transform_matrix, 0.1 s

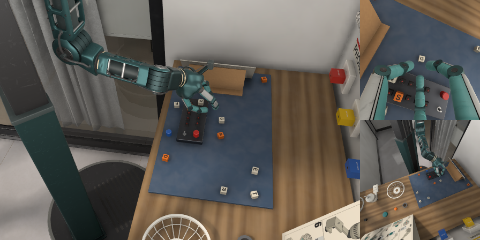R 385 -200 83, 51 -34 -79, -70 -70 -15, 28, tips 0 -23 152, 19 11 152, -19 11 152. Base. Camera -122 -846 932, 34 57 -75, 85 -53 -1
matrix: 0.503 -0.697 0.512 0.385 -0.628 -0.701 -0.338 -0.200 0.594 -0.152 -0.790 0.083; gripper: 0.028; thumb: 0.000 -0.023 0.152; index: 0.019 0.011 0.152; middle: -0.019 0.011 0.152
base: 0.000 0.000 0.000

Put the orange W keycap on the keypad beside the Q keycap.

matrix: 0.780 -0.479 0.403 0.381 -0.370 -0.872 -0.321 -0.252 0.505 0.101 -0.857 0.081; gripper: 0.029; index: 0.020 0.011 0.153; middle: -0.020 0.011 0.152
